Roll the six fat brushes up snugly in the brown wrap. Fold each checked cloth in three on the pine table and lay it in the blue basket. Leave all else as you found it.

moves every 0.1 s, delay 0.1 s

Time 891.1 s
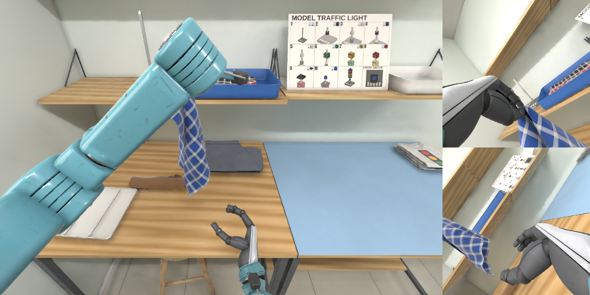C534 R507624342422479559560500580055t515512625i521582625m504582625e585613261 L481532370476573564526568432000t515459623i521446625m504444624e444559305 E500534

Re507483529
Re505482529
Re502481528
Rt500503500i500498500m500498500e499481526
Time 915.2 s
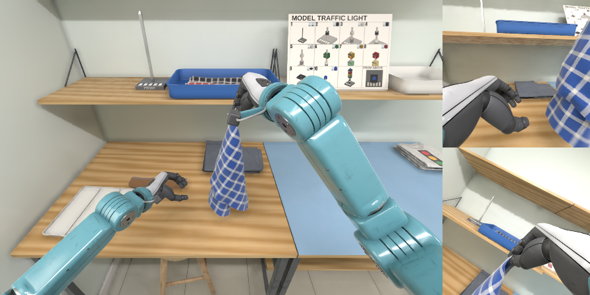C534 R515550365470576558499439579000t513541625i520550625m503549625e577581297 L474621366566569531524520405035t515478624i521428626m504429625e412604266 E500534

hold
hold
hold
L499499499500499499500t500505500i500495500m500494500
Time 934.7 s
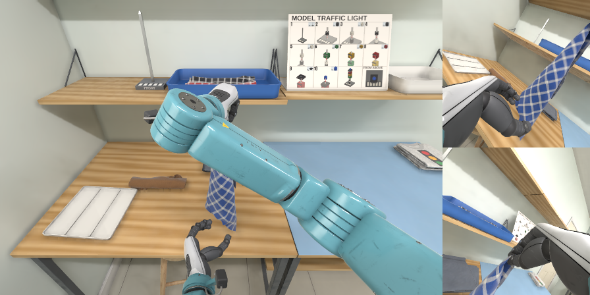C534 R508553364515577562543439566000t514541625i520550625m504547624e553567303 L502626332559529575579500439050t515486624i521421626m504421625e437621238 E500534

R504483502500489497500e521484507 L499504504500503501500
R504483502500489497500e519488505 L498505504500503500500
R503482503500490498500e515491503 L497505504499503500500
R502481503501490498500 L498504504499504500500
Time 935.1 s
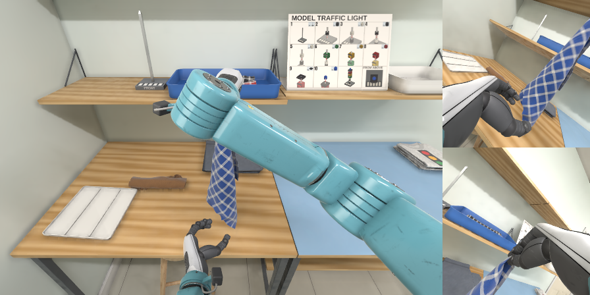C534 R510545365507577564528437573000t514541625i520550625m504547624e561561305 L501628334563530572576500435050t515486624i521421626m504421625e434620240 E500534

R502480503501489498500 L499504504500504501500
R502479502501489498500 L498504504500503501500
R502479503501489499500 L498504504499503500500
R501478503501489499500 L497504504499503500500
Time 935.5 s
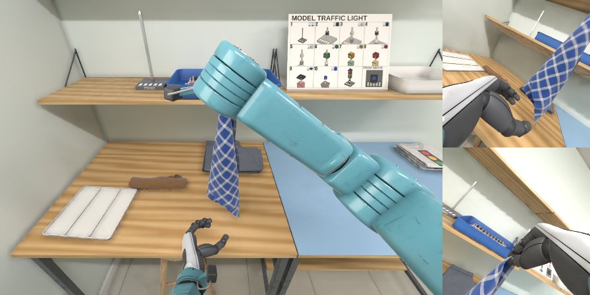C534 R510537366500576565515436575000t513541625i520550625m504548625e566558306 L501629336566531569573500431050t515486624i521421626m504421625e431619242 E500534

R501478503501489499500 L497504504500503500500
R500480502502490499500 L497504504500503501500
R501483502502492499500 L498503504500503501500
R501487502501494499500 L498502503
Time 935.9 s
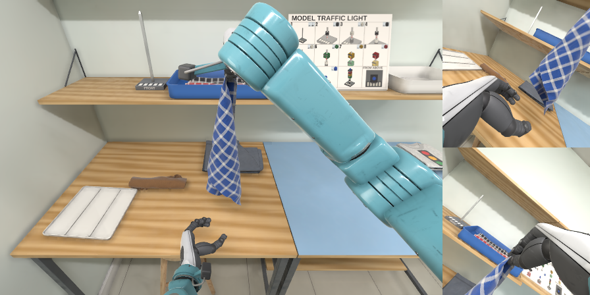C534 R510528367492575566503434575000t513541625i520550625m504548625e569555306 L500631337568531566570500428050t515486624i521421626m504421625e428619243 E500534

R500491502500495499500 L499502502499501500500
hold
R500499500
hold
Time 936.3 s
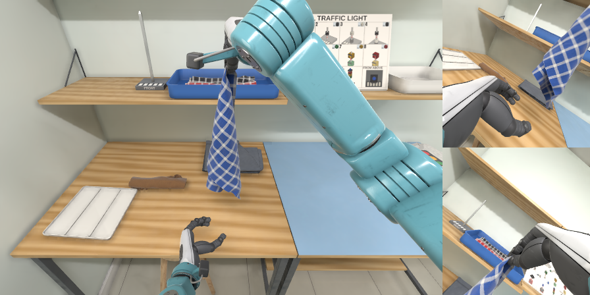C534 R510526367490575566499434575000t513541625i520549625m504548625e570554306 L500631338569532565569500427050t515486624i521421626m504421625e428618244 E500534

hold
hold
hold
hold
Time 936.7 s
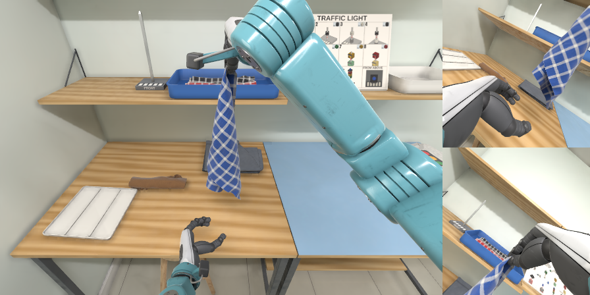C534 R510526367490575566500434575000t513541625i520549625m504548625e570554306 L500631338569532565569500428050t515486624i521421626m504421625e428618244 E500534

hold
hold
hold
hold
